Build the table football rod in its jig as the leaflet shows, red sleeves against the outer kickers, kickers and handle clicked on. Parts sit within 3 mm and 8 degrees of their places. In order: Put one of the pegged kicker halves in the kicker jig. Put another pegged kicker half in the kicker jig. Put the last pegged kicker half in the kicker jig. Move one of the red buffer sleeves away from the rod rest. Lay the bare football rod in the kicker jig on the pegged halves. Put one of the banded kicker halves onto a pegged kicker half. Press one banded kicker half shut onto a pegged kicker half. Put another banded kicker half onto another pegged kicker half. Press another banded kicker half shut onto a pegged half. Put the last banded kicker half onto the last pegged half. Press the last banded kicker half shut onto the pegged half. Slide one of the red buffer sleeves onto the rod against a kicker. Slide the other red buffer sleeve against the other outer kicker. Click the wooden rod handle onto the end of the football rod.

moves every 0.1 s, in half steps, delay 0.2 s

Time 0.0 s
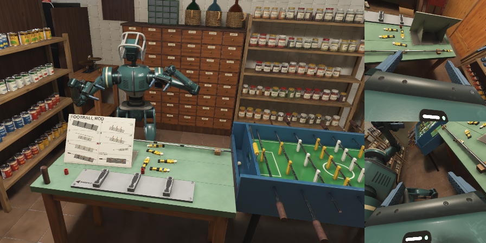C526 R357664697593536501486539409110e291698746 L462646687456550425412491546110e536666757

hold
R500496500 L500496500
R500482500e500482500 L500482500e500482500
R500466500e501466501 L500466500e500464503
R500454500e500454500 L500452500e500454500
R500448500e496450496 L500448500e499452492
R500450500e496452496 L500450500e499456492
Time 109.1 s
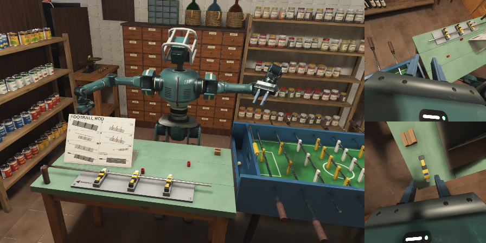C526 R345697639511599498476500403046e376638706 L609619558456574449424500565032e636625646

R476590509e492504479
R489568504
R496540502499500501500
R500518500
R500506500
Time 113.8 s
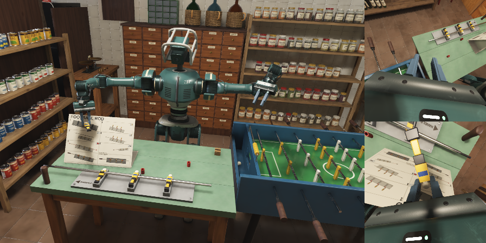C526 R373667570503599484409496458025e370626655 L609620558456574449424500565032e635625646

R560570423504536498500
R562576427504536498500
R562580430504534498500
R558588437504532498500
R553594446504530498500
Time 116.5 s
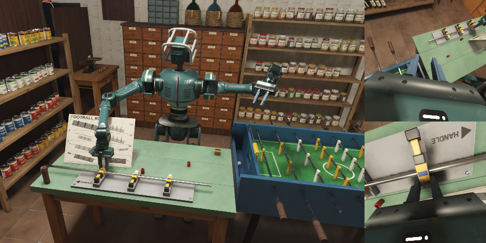C526 R402718538498600490401500513025e394643616 L609620558456574449424500565032e636625646

hold
hold
hold
R500500500500500500510
R500500500500500500509
hold
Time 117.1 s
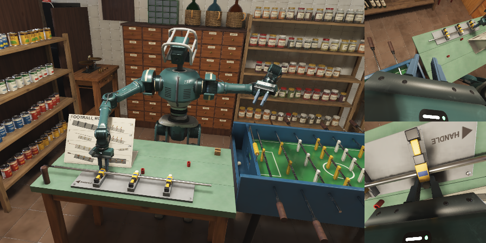C526 R402718537498600491401500513025e395644615 L609620558456574449424500565032e636625646

hold
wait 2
R500490500
R500480497
R496478480
R495484466500498500500
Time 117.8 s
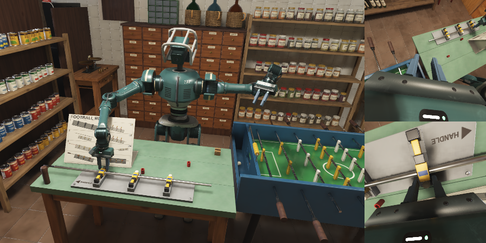C526 R402717537498600491401500513034e395643615 L609620558456574449424500565032e636625646

R496490465501496499500
R498494472
R499498486
hold
hold
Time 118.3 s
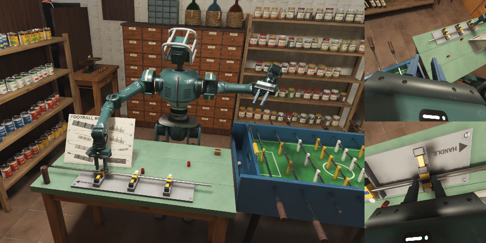C526 R401714530499600492401500512034e402643609 L609620558456574449424500565032e636625646

R500500500501500501466
hold
hold
hold
hold
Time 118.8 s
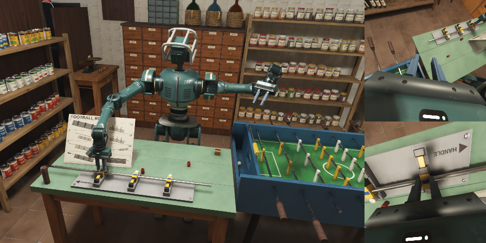C526 R401714530499600492401499512017e404643608 L609620558456574449424500565032e636625646

hold
hold
R500506500
R500510500
R500514500
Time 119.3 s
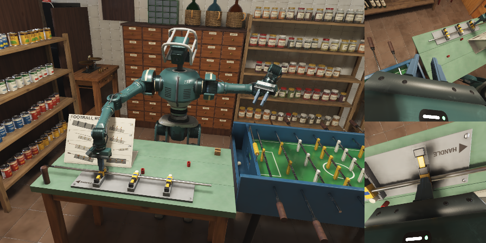C526 R401714530498600492401499512000e404643608 L609620558456574449424500565032e636625646

R499512501
R499508501
hold
hold
R499510501
R499518501
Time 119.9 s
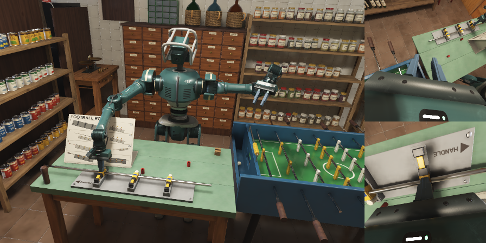C526 R401716530499600492401500512000e404644608 L609620558456574449424500565032e636625646

R497528503501500501500
R496536504
R496544504504500501500
R495548506
R495548506
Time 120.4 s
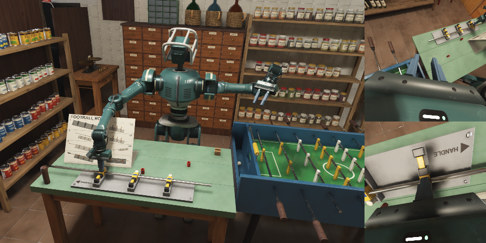C526 R401716530498600492401499512000e405644607 L610620559456574449424500565032e636625646

R495546506
R496534504
R497520503500500500500
R499510501
R500502500
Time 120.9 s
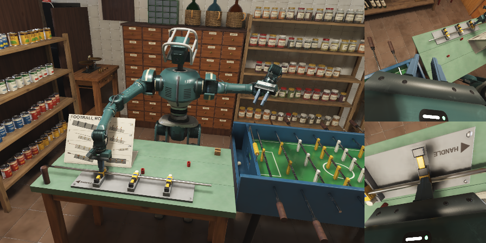C526 R401716530498600493401499512000e406644607 L610620559456574449424500565032e636625646

hold
R499500499
hold
hold
R500486500 L489512498500506494512
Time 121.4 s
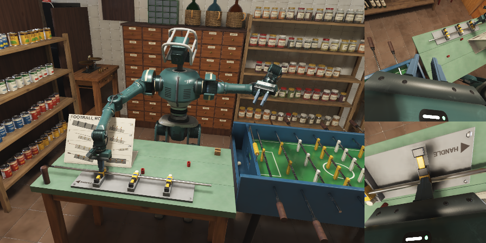C526 R401716530498600492401499512000e405644608 L609620558456574449424500565032e635625646

R500468500 L477524496499512486500
R499442499 L458544493498520475500
R499420499 L439562491498528463500
R500408500 L424578489497536455500
R502412504 L419586489497538452500
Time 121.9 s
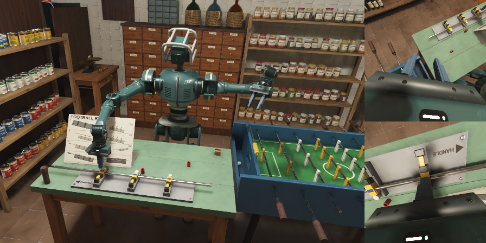C526 R401707530498600492401499512000e403641608 L603627557462580454433510573044e635625644

R502434504 L417590491496538451500
R503458500 L416592495493540451500
R501482499 L421592499491540452500
L424592505491540452500e477502448
L424594508491540452500e474504442
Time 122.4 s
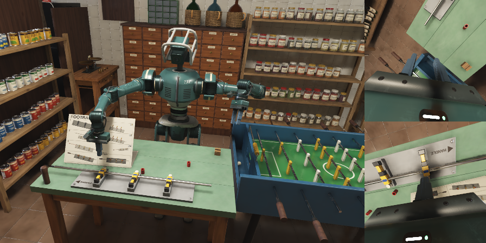C526 R401689530498600492401499512000e399631610 L580650555486590460475536590044e632625634

L426592512489540453500
R500500500 L427592516489542453500
L426594520489544453500
L429590523487542454500
L428590527487544454500e429536424
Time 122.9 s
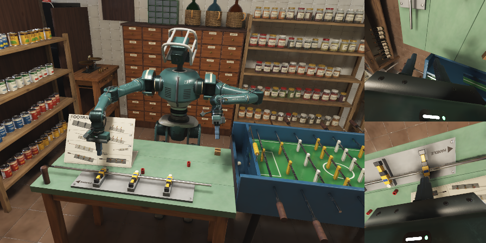C526 R401689530498600492401499512000e399631610 L560675558510587452529544585044e624628617

L427588531487546454500e415536425
L427586534489546453500e403544428
L426586539489546453500e390550435
L426582539490546454500
L430574537492544458500
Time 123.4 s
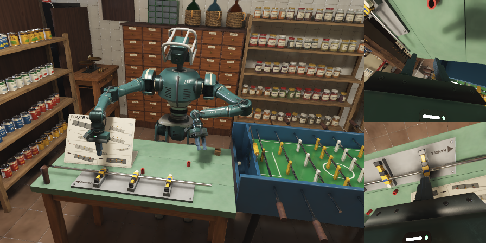C526 R401689530498600492401499512000e399631610 L540700566522573436577527557044e603638597

L441566531494536465500
L462552519497524476500e433528489
L479536508501514487500
L492518501
hold
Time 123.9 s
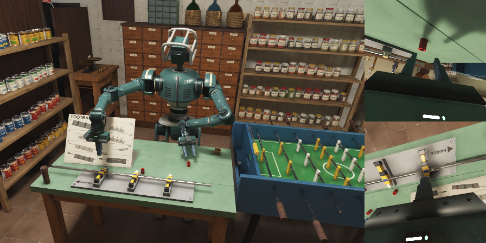C526 R401689530498600492401499512000e399631610 L524717573521561424596501528044e576651588

L500500500500500500500
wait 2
L498506493
L496514483
L496522478
L498528475500498500500
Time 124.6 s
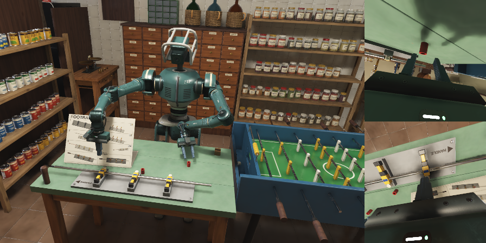C526 R401689530498600492401499512000e399631610 L524719573521561424596500526044e574652588

L500526479
L502522486
L502512494
L503504497
hold
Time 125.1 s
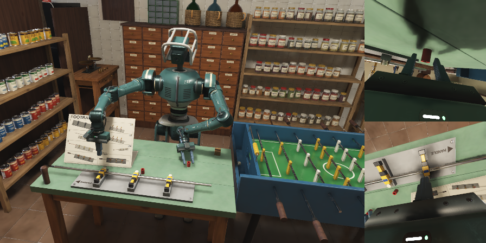C526 R401689530498600492401499512000e399631610 L523725567522561424596500527044e573654589

L500500500500500500471
hold
hold
hold
hold
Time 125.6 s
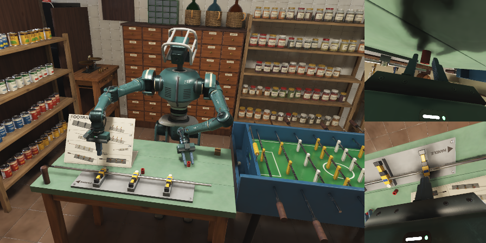C526 R401689530498600492401499512000e399631610 L524726567522561424596500527032e574655589

hold
hold
L500500500500500500493
L500500500500500500504
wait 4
L504488493503498505500e508484497
L509478481508496512500
L522472460517490523500
L536470441525484535500
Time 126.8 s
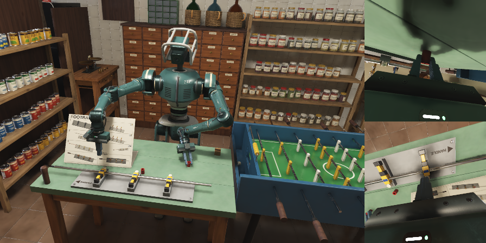C526 R401689530498600492401499512000e399631610 L524725567521562425596501528021e574653588

L546468423530478545500e605446529
L556466413533476550500e606444540
L559466408532476555500
L560468411530476556500
L559474416527476554500
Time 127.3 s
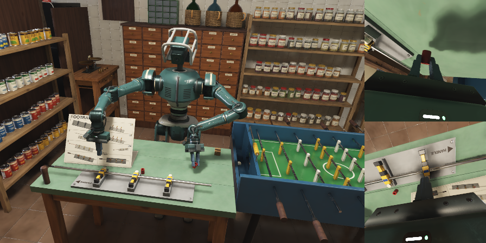C526 R401689530498600492401499512000e399631610 L535717550507583445586523546021e598641594

L557480420523478552500
L556490424522480551500
L552498429519480551500
L545510433516480551500
L541518435516480551500
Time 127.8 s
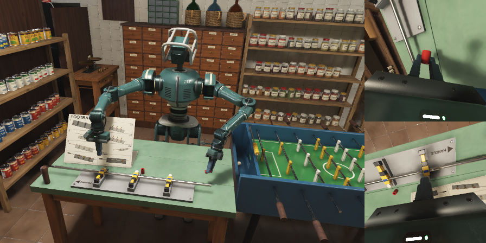C526 R401689530498600492401499512000e399631610 L552711527473590465555544571021e610638603

L532526443513482549500
L521530452511484545500
L507530468508486534500
L495526482506490521500
L494514492
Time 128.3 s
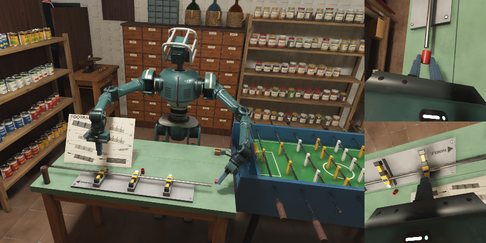C526 R401689530498600492401499512000e399631610 L561717512440574469519551584021e601653600

L499506499
L501500499500500500500
hold
L500500500
hold
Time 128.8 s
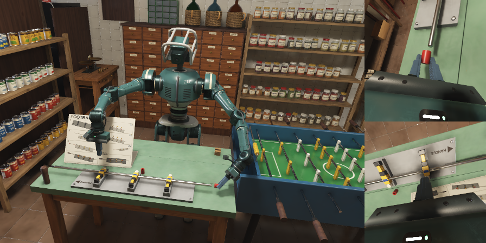C526 R401689530498600492401499512000e399631610 L560720510434568468511550586021e595657598

L496506504500502500500
L491512508500504500500
L489510506
L489502504
L490500502
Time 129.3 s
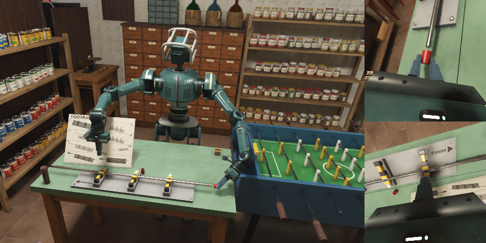C526 R401689530498600492401499512000e399631610 L559722511433568470512550586021e594658598

L490500502
L489500501
L490500502
L490500502
L492500501
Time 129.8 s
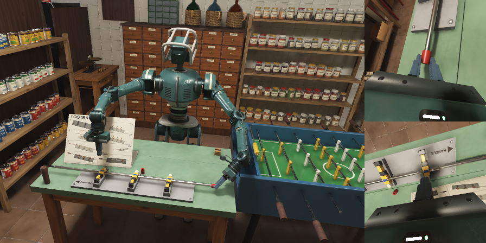C526 R401689530498600492401499512000e399631610 L556722511433568470512550586021e595658598

L494500500
hold
hold
L487500502
L472500505
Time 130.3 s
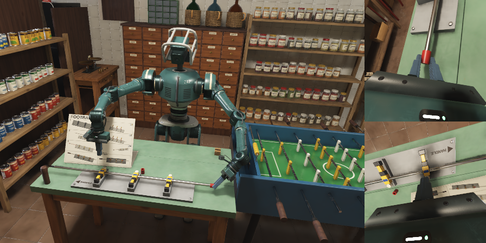C526 R401689530498600492401499512000e399631610 L554722511433568470512550586021e595658598

L448500507e501494499
L430500510501500501500e497494495
L416500514e491498492
L413500514e485500492
L410500514e478498486
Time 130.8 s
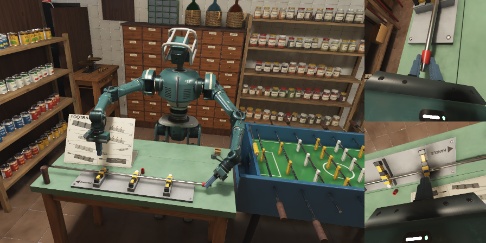C526 R401689530498600492401499512000e399631610 L542722513433568470512550586021e595658598

L410500514
L410500514
L410500514
L421502513
L431500511
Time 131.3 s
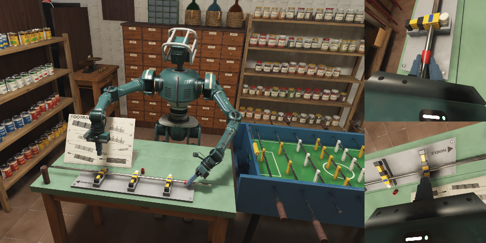C526 R401689530498600492401499512000e399631610 L518722516433568469512550586021e589657595

L451500510
L468502509
L481502507
L483502507
L489502506503502500500
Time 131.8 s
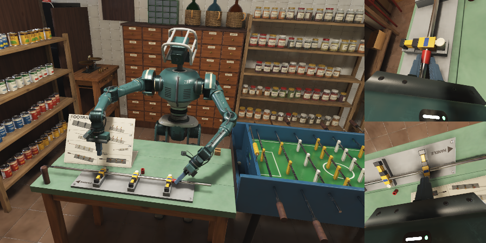C526 R401689530498600492401499512000e399631610 L503722518433568469511551585021e582657592

L493502505
hold
hold
L499500501
L503500500500500500511
hold
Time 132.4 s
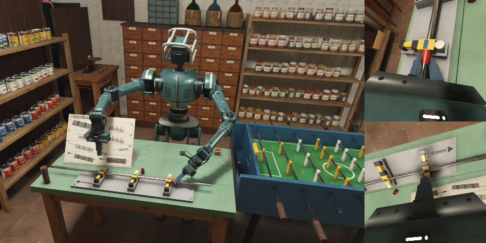C526 R401689530498600492401499512000e399631610 L502722518433568469512550586021e580657591

hold
hold
hold
hold
hold
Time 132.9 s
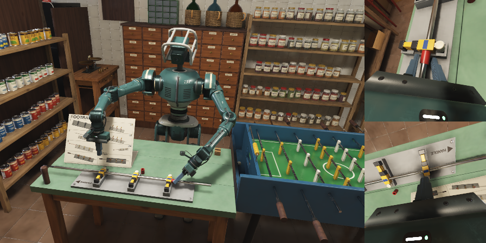C526 R401689530498600492401499512000e399631610 L502722518433568470512550586032e580657591

L506490502e508490497
L510478506e521482500
L515460513500502503500e536470502
L517444520
L507424522499500501500
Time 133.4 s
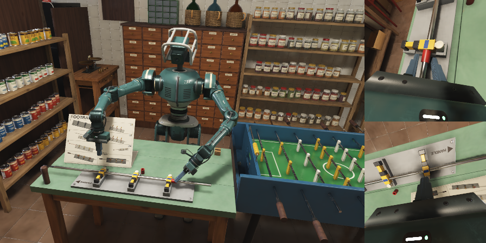C526 R401689530498600492401499512000e399631610 L504719519433568469512550586032e583655591

L494414519499500501500
L487426497500502500500
L486446474501502496500
L487462475503500497500
L491472486
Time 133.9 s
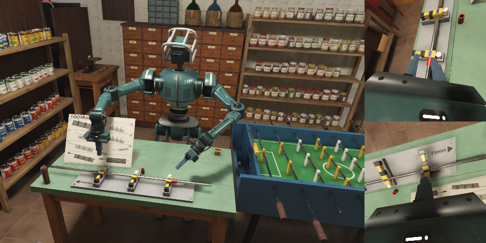C526 R401689530498600492401499512000e399631610 L504699521433567469512551585032e591643591

L497484495
hold
hold
B499500501
B494500508
B484500520
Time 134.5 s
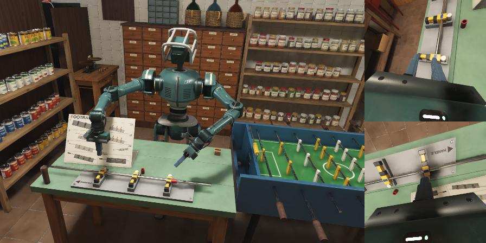C526 R401689530498600492401499512000e399631610 L503694518433568470512550586032e588640589

B472500535
B460500549
B452499560
B447498566
R499500501499500499500 B443498571
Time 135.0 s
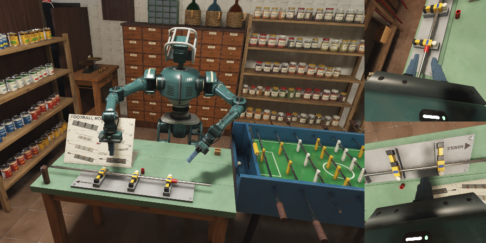C526 R421689532499600492400499500000e407631611 L523695533437568462502550587032e597640609

B443498572
B446498569
B450498564
B456499556
B465499544
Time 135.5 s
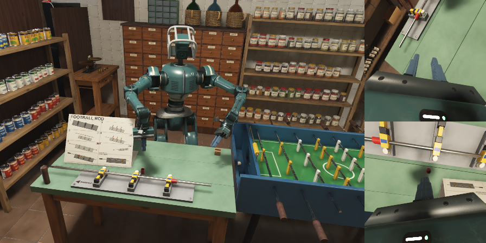C526 R462689546502600492403499474000e428631618 L561694573449568447479550584032e612640666

B476500529
B488500515
hold
hold
hold
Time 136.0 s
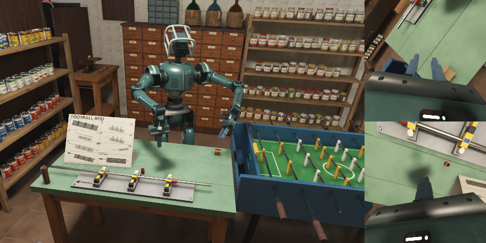C526 R479689556503600492407499462000e438631625 L574694595456568441469550581032e614640699

hold
hold
hold
R500502500500498500540
R494506500502494504540
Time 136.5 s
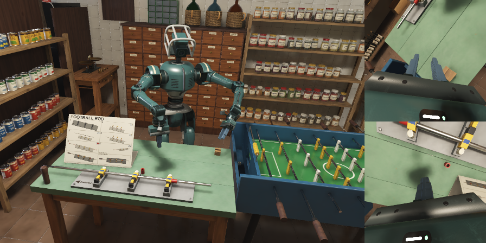C526 R479689556503600492407500462000e438631624 L574694594456568441469550581032e614640698

R489514501502488510540
R482528500505474518536
R473538500507464525500
R466546502508454531500
R463548502509448535500
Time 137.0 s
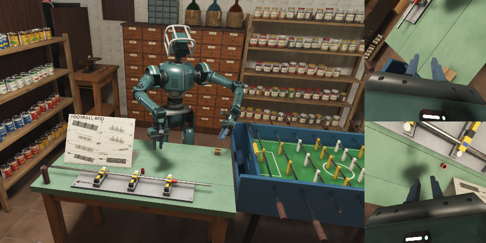C526 R476693556494600495414492449031e441632624 L574694594456568441469550581032e614640698

R465546501508446536500
R467540498508446536500
R470536498508446536500
R473532497508446536500
R477530496509444535500
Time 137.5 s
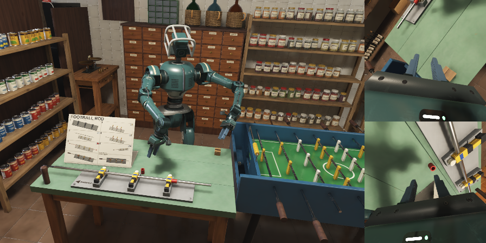C526 R466705556465593492454475415044e449637624 L574694594456568441469550581032e614640698

R478528494511446536500
R481524494511446536500
R485522492511446536500
R487520491511446536500
R490520491509448535500
